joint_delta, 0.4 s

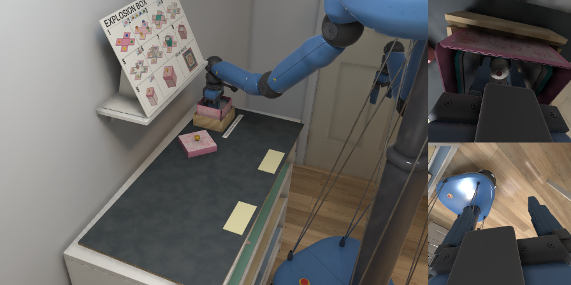R joints 36 -13 126 0 -112 -36, 289 -369 966, 0 0 -100, 0 -100 0, 94. L joints 7 35 55 0 -89 26, 629 284 921, 0 0 -100, 55 -83 0, 31. Torso joints 800. Base. Camera -700 1139 1881, 69 -44 -58, -54 -84 1

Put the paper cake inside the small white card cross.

L500500500500501500515 B500500500
